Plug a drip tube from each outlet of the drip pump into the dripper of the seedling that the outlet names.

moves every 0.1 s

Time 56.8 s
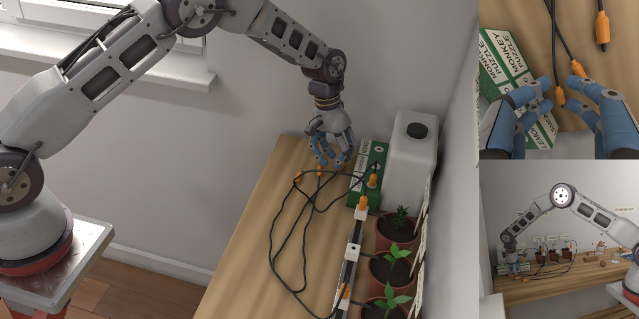C540 R559695482518597484428524565019t518483646i518517647m482518646r482483647e478580452

R501521499496506504500
R499515500502501505500
R498509502507500508500
R496505503510500510500i500504501
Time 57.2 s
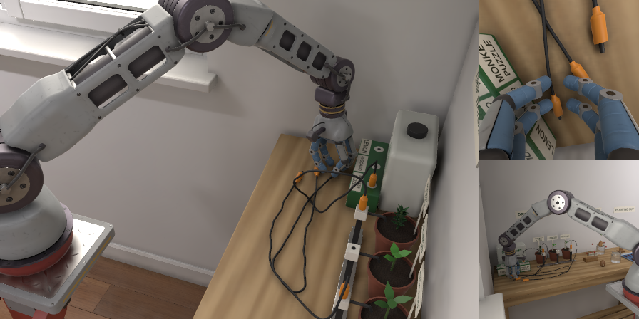C540 R559700482508599488428514568016t518483646i518515646m482518647r482482647e482588452

R496504503510500510500i500505501
R496504503508500508500
R499503502505500505500
R499500501503500502500i500500501
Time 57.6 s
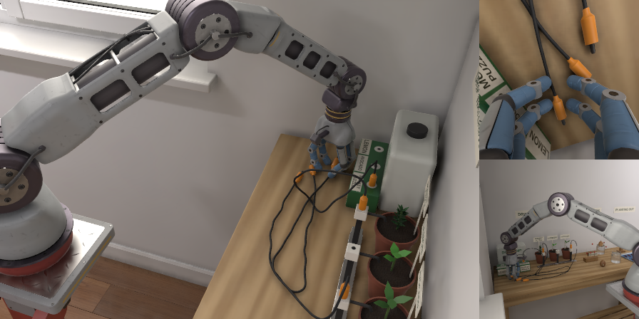C540 R557701483499600497427501568020t518483646i518518646m482517646r482482647e485590449

R500500501i500499500
hold
hold
hold
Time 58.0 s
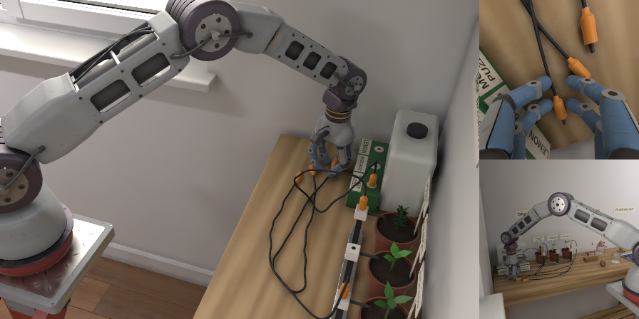C540 R557701483498600498427500568019t518483646i518517647m482517646r482483647e485590449

hold
hold
R501500499500494500500t500499501
R501500498501489499500
R501500498502487499500
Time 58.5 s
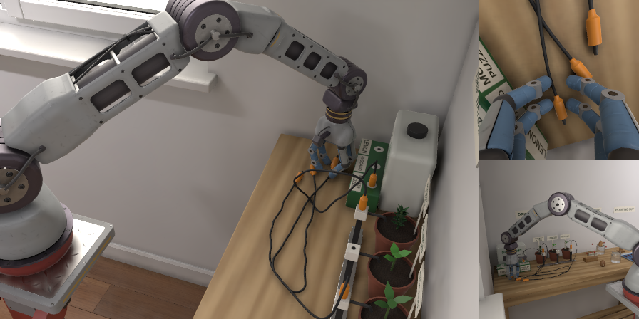C540 R558701483499600499422500563019t518482647i518517647m482517646r482483647e485590449

R501500498501488499500
R501501499501492499500
Rt500501499
R500500500500500500500
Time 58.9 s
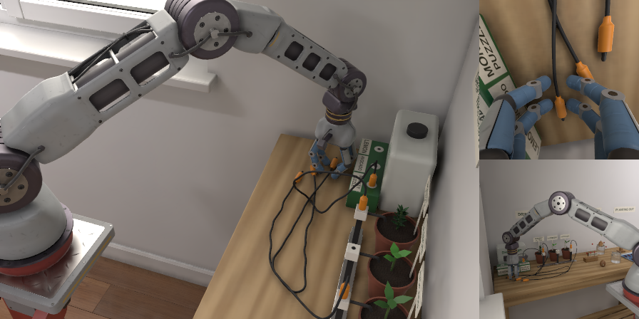C540 R558701483500600500415500553020t518482647i518517647m482517646r482483647e485589448

hold
hold
hold
R501500499499496501500
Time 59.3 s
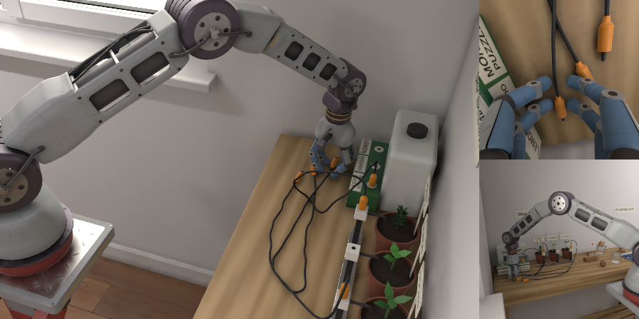C540 R558701483500600500415500553019t518483646i518517647m482517646r482483647e485589448

R501500499499492501500
R501500500499490501500
R501500500498490501500r500499500
R501500500
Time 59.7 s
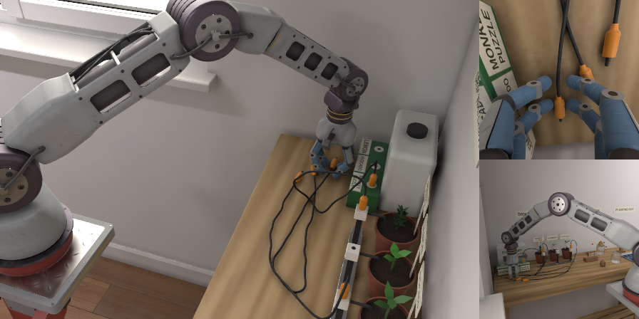C540 R558701483499600498410500543019t518483646i518517647m482517646r482483647e486590449

R501500500500498500500
Rr500498500
hold
Rt500501500i500498500m500499500r500501500
R500503500t500504500i500495500m500495500r500504500
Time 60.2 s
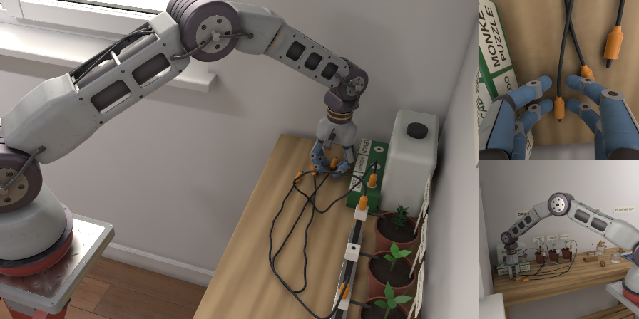C540 R558701483499600498408500540018t518483646i518517647m482517646r482484646e486590449

R500505500500499500500r500504500
R500507500t500504500i500495500r500504500
R500508500t500504500i500495500m500496500r500505500
Rt500504500i500495500m500500501r500499500
